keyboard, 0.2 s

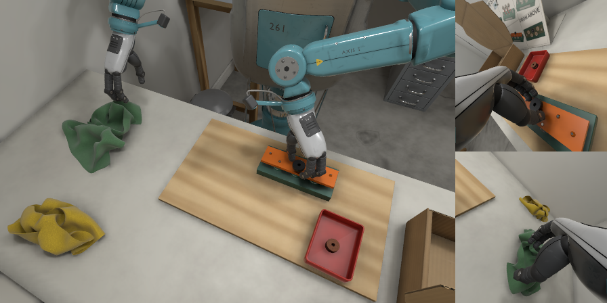R -272 463 524, -1 100 1, -46 1 -89, 60, tips 15 9 125, 21 84 125, 4 84 126. L 137 511 309, -1 100 0, -51 0 86, 32, tips 15 -23 125, 24 -70 126, 6 -70 125. Base. Camera 592, -4 83 56, 100 5 0

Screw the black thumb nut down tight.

L> d1 w1 q24
